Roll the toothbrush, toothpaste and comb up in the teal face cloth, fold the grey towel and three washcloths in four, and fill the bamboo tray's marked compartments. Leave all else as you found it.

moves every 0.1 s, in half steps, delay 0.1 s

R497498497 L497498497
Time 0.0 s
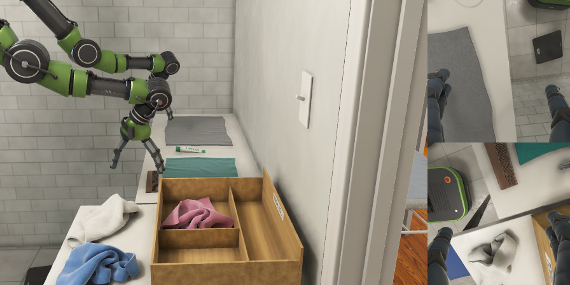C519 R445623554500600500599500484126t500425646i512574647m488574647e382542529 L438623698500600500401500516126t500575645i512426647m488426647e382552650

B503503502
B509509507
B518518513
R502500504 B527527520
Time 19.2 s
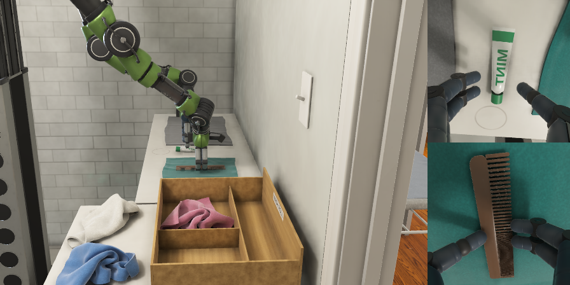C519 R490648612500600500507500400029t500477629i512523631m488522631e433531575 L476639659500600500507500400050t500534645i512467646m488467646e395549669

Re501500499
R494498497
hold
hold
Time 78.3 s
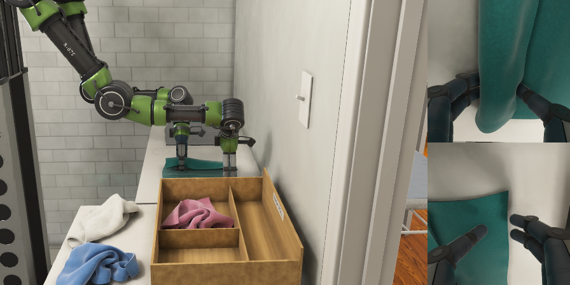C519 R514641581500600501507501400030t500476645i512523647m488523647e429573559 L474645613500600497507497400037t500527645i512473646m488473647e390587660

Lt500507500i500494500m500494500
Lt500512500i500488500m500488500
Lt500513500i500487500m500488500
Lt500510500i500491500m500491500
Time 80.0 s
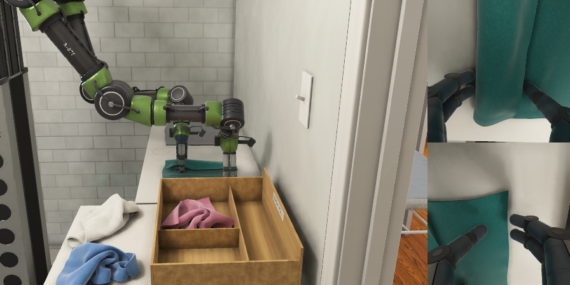C519 R514641581500600501507501400030t500476645i512523647m488523647e429573559 L474645613500600497507497400066t500542646i512459646m488459647e390587659

L500450492503500500500
L496448483
L497450465504500501500
L496460445
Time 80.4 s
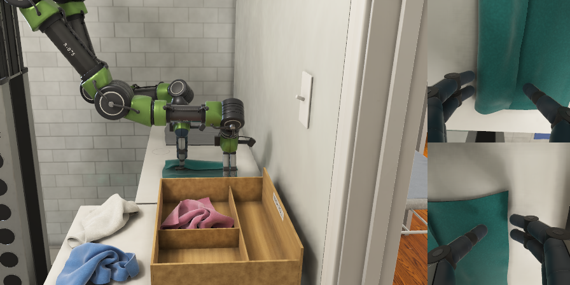C519 R514641581500600501507501400030t500476645i512523647m488523647e429573559 L474638612500600498507498400066t500542646i512459646m488459647e390587659

L495476434503500500500
L495488428
L494498430
L494502430
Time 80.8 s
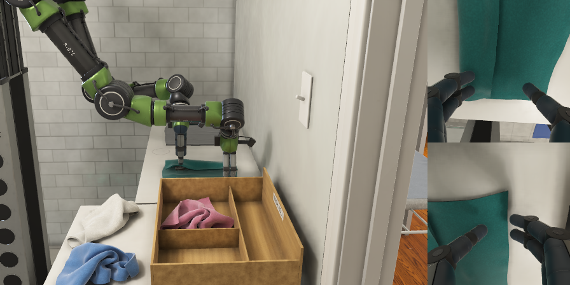C519 R514641581500600501507501400030t500476645i512523647m488523647e429573559 L473633600500600500507500400066t500542646i512459646m488459647e394585654

L496502437
L495504446
L496502466
hold
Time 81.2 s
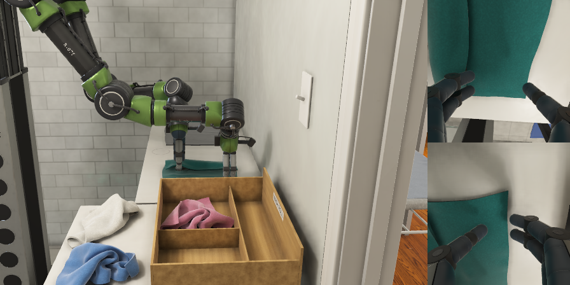C519 R514641581500600501507501400030t500476645i512523647m488523647e429573559 L473634590500600500507500400066t500542646i512459646m488459647e396584651

hold
hold
L499498501
hold
L498500496t500492500i500508500m500508500
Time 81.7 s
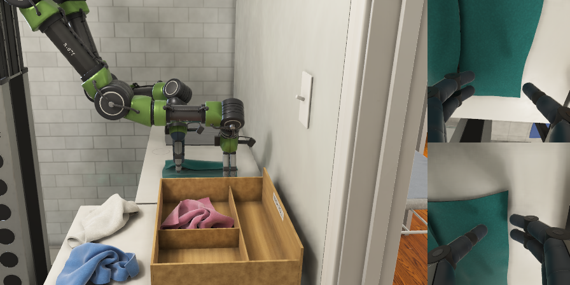C519 R514641581500600501507501400030t500476645i512523647m488523647e429573559 L473634588500600500507500400066t500542646i512459646m488459647e397584650

L498502487t500488500i500512500m500512500
R499498499 L496504478t500488500i500512500m500512500
R499500499499500499500 L496506472500498500500t500488500i500512500m500512500
R498502496 L497510470t500496499i500502499m500503499
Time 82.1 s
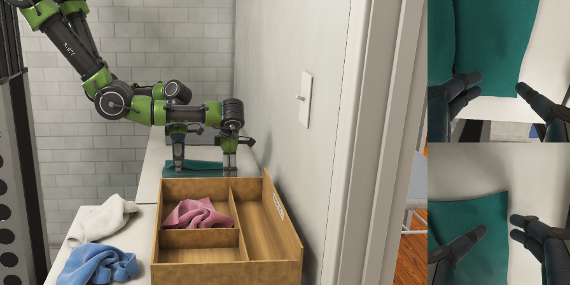C519 R514641581500600501507501400030t500476645i512523647m488523647e429573559 L473634586500600500507500400044t500531646i512470647m488470647e397583649

L497514470t500497500i500502500m500503500
R497504497 L499518475t500498500i500501500m500502500
R499504499 L498520479500500500500t500493498i500505499m500505499
R499506499 L498522485t500499500i500500501m500501500
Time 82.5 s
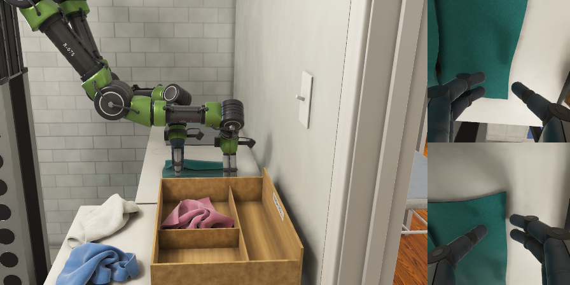C519 R514641580500600500507500400030t500476645i512523647m488523647e429574559 L473637581500600500508500400034t500526645i512474646m488475647e399582646

R500506500 L498524490t500496499i500503499m500503499
R497508500 L498526496t500501501i500501501m500500501
R497508500 L499524499t500498500i500502500m500502500
L497518500t500502501m500500501
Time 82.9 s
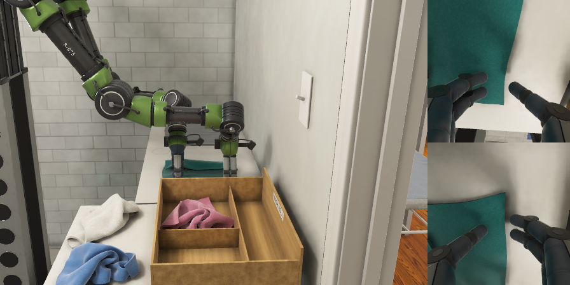C519 R514643580500600500507500400030t500476645i512523647m488523647e429573559 L473642579500600500508500400029t500523645i512476646m488477646e400582645

L497510500
hold
R497498503
hold
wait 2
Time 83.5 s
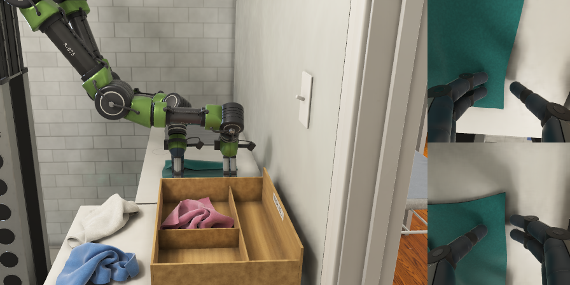C519 R514644580500600500507500400030t500476645i512523647m488523647e429573559 L473644579500600500508500400030t500524646i512477646m488477647e400582645

hold
R499502499 L497502500
R498506496499498501500 L499506499501502499500
R500506494
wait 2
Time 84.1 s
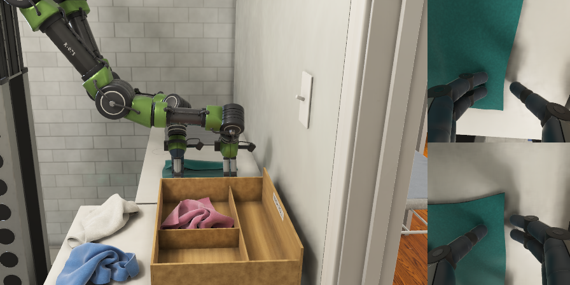C519 R514645579500600500508500400030t500476645i512523647m488523647e430573559 L473644578500600500507500400030t500524646i512477646m488477647e400582645

hold
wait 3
R499498504
hold
hold
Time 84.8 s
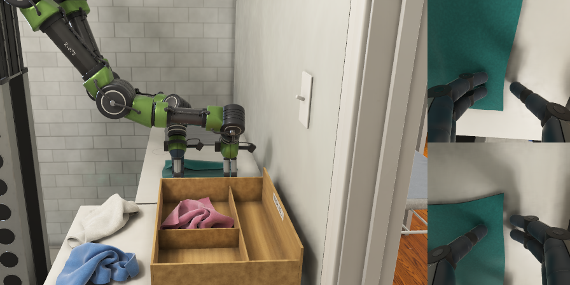C519 R514645579499600499508500400030t500476645i512523647m488523647e431572559 L473645578500600500507500400030t500524646i512477646m488477647e400582645

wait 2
L497500500
R497500500 L497502500
R497502500 L497504500
R497504500 L499504501
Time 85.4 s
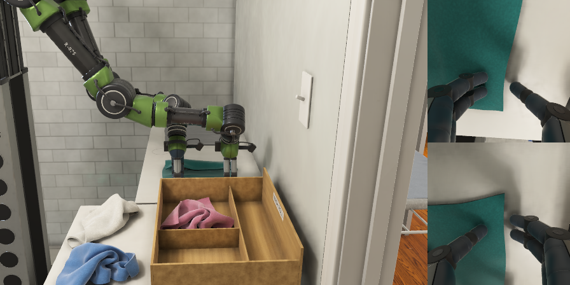C519 R514645579499600499508500400030t500476645i512523647m488523647e431572559 L473645578500600500507500400030t500524646i512477646m488477647e400582645

L499504501
R499504501 L499504501
L499506501
R499498501 L499498501
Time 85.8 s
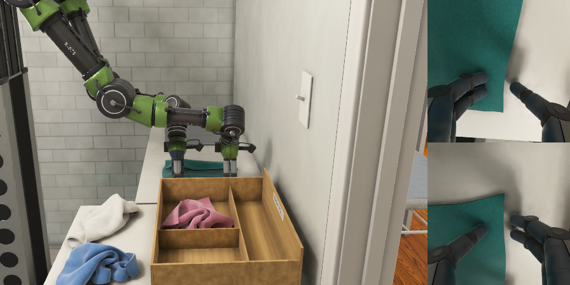C519 R514645579500600500508500400030t500476645i512523647m488523647e431572559 L473645578500600501507501400030t500524646i512477646m488477647e400581644

hold
R497498500
hold
Li500500501m500499500
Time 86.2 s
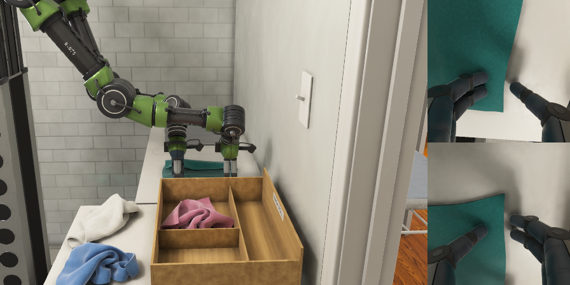C519 R514645579499600500508500400030t500476645i512523647m488523647e431572559 L473645578500600501507501400030t500524646i512477646m488477647e400581644

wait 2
R499500501 L497502500
R499502501 L497504500
R499504501
hold
L499504501
